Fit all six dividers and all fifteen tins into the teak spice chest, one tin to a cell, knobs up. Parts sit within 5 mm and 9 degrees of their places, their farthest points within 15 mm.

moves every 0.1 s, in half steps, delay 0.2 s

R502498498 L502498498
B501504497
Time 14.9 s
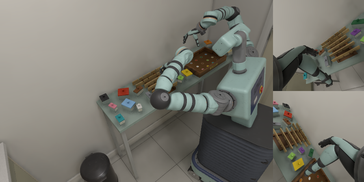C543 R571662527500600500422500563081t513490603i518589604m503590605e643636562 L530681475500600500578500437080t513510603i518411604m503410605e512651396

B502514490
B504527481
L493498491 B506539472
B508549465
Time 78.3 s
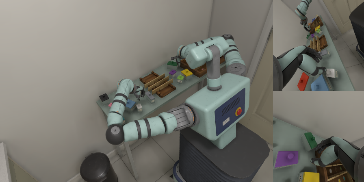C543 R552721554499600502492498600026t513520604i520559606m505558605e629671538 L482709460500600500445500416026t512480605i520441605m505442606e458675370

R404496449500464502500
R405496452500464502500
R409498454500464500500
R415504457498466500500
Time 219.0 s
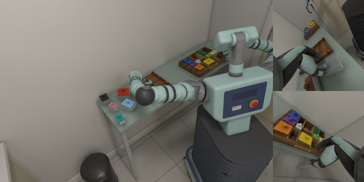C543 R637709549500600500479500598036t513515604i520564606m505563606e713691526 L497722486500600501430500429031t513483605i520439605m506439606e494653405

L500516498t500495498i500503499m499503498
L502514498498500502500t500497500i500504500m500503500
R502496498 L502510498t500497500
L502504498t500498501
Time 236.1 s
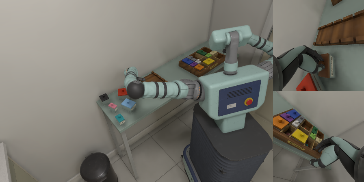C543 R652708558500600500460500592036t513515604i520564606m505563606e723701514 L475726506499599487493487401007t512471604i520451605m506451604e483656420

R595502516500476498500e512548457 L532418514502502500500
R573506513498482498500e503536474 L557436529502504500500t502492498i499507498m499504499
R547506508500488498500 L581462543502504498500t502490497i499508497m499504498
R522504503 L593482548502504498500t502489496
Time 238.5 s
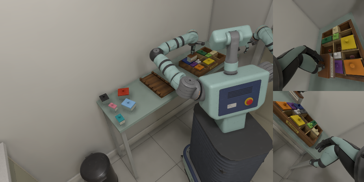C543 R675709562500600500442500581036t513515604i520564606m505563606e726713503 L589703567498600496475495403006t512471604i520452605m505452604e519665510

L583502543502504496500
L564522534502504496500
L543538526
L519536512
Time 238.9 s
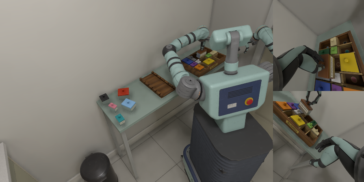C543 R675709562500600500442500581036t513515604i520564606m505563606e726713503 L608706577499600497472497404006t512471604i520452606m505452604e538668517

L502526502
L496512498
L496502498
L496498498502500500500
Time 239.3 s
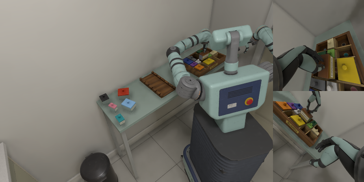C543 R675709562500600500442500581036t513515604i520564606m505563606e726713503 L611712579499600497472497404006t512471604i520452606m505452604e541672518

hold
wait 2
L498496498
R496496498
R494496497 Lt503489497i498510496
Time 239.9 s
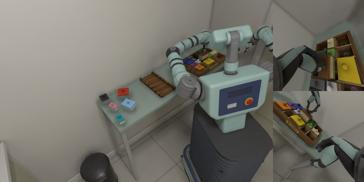C543 R675709562500600500442500581036t513515604i520564606m505563606e726713503 L611712579499600498472498404006t512471604i520452606m505452604e540672518

R494496497
hold
hold
L498506498498496498500
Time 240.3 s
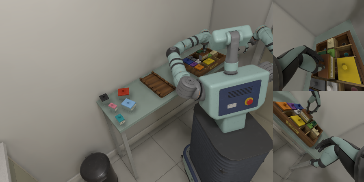C543 R675709562500600500442500581036t513515604i520564606m505563606e726713503 L611712579499600498472498404006t513471604i521453605m505452604e540672518

L498514500497492496500
L496514499496494498500
L496512498
L498512498
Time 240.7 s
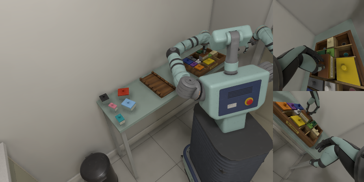C543 R675709562500600500442500581036t513515604i520564606m505563606e726713503 L611715579501600496475496403006t513471604i521453605m505452604e541674518

R499496496 L498510498
L498506498
hold
hold
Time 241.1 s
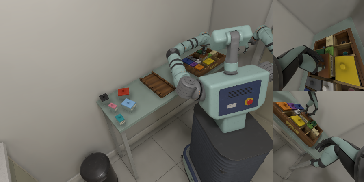C543 R675709562500600500442500581036t513515604i520564606m505563606e726713503 L611718579501600496475496403006t512472605i520454605m505452604e541675518

hold
L498494498
L499488496
L499482496
L498478498
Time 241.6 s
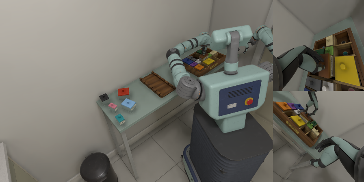C543 R675709562500600500442500581036t513515604i520564606m505563606e726713503 L611717579501600496475496403006t512472605i520454605m505452604e541675518

L498478498
L499480496
L498486498
L498492498
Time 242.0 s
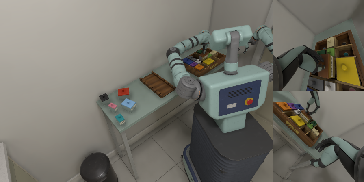C543 R675709562500600500442500581036t513515604i520564606m505563606e726713503 L611713579501600496475496403006t512472605i521454605m505452604e541673518

hold
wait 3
L497496496
L495496495
hold
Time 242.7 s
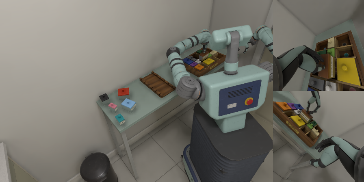C543 R675709562500600500442500581036t513515604i520564606m505563606e726713503 L611713579501600496475496403006t512472605i521454605m505452604e541673518

hold
hold
L498500498498498502500
L500506500493496505500
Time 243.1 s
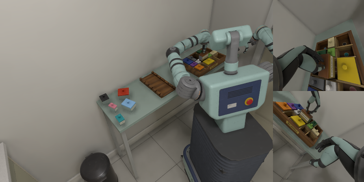C543 R675709562500600500442500581036t513515604i520564606m505563606e726713503 L610713579501600496475496403006t512472605i521454605m505452604e540673518

L500508500493494507500
L500506498495496505500
L498508498498498504500
L498510498
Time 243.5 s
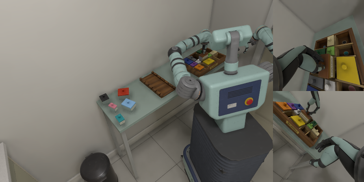C543 R675709562500600500442500581036t513515604i520564606m505563606e726713503 L610715579497600491479491403006t512472605i521454605m505452604e544672518

L499510496
L499508496
L498504498
hold
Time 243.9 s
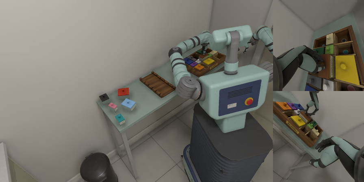C543 R675709562500600500442500581036t513515604i520564606m505563606e726713503 L610718579496599491479490403006t512472605i521454605m505452604e544674518

Lt504487496
hold
hold
L499500496
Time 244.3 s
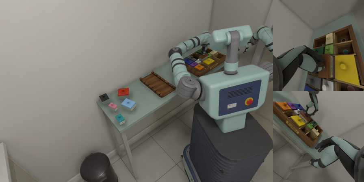C543 R675709562500600500442500581036t513515604i520564606m505563606e726713503 L610718579496599491479490403006t513472605i521454605m505452604e544674518

L499506496498500502500
L498508498
L498508498
L499506496
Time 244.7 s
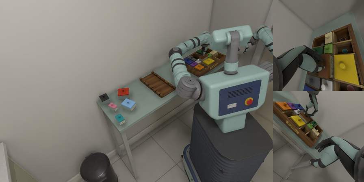C543 R675709562500600500442500581036t513515604i520564606m505563606e726713503 L610720579496599490479489403006t513472605i521454605m505452604e545675519

L499506496t503488496m500503500
L498508498
L498508498
L499508496
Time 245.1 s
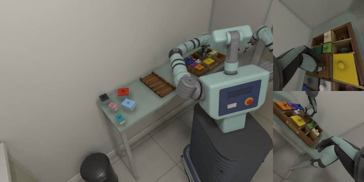C543 R675709562500600500442500581036t513515604i520564606m505563606e726713503 L610722579496599490479489403006t513472605i521454605m505452605e545676519

L499506496t503489496m500503498
L498506498t503490497i498507497m500502498
L498506498
L499502496m500502499
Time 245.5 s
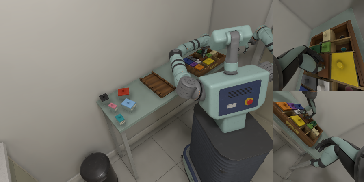C543 R675709562500600500442500581036t513515604i520564606m505563606e726713503 L610725579496599490479489403006t513472604i521454605m505452605e545678519

Lt502492498i498506498m500501500
L498498498
hold
Lt502493498i499504498
Lt501498500i500501500m500501500
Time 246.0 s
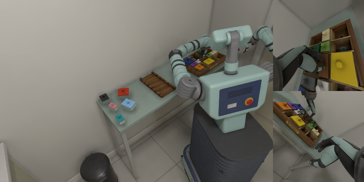C543 R675709562500600500442500581036t513515604i520564606m505563606e726713503 L610726579496599490479489403010t513474605i521452605m505451605e545678519

Lt500501500i500499500m500499500
Lt500501500i500499500m500498500
Lt500502500i500498500m500497500
Lt500502500i500497500m500497500
Lt500505500i500492500m500494500
Lt500509500i500487500m500489501
Lt500509500i500487500m500489501
hold
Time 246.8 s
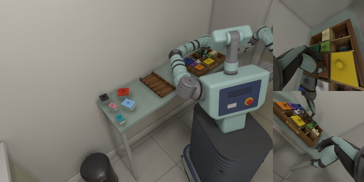C543 R675709562500600500442500581036t513515604i520564606m505563606e726713503 L610726579496599490479489403021t513479605i521445605m505444605e545678519

hold
hold
Li499500500
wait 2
L498494498
L498490498
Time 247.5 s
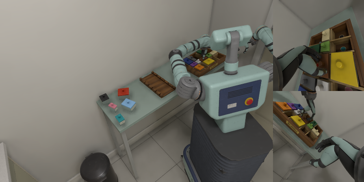C543 R675709562500600500442500581036t513515604i520564606m505563606e726713503 L610726579496599490479489403036t513485605i520436605m505437606e545678519

L499474496
L491460493500498500500e500474500
L462460481500494500500
L432466467500490500500
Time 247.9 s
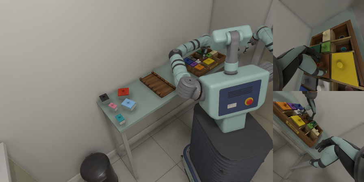C543 R675709562500600500442500581036t513515604i520564606m505563606e726713503 L610722579496599490480489403036t513485605i520436605m505437606e544675519

L413478459500488500500
L403490455498486500500
L401496453498486500500
L401498453498486500500
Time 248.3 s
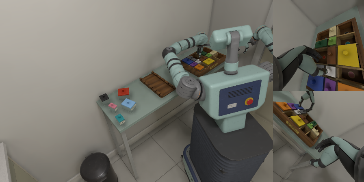C543 R674709562500600500442500581036t513515604i520564606m505563606e726713503 L595717572497599490487490401036t513485605i520436605m505437606e526670514

L401500453498486500500
L401500453498486502500
L401500453498486502500
L401500453498484500500
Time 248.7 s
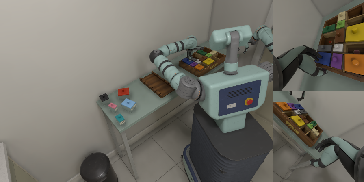C543 R675709562500600500442500581036t513515604i520564606m505563606e726713503 L574717562498599490498490401036t513485605i520436605m505437606e506668504

L401498453498484500500
L401500453498486500500
L401500453498486500500
L401500453498486502500
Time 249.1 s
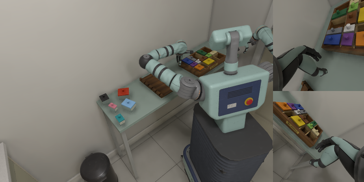C543 R675709562500600500442500581036t513515604i520564606m505563606e726713503 L552717552500599489509489401036t513485605i520436605m505437606e491667488

L401500453500486502500
L403500453500486500500
L403498453498486500500
L403498455498484500500
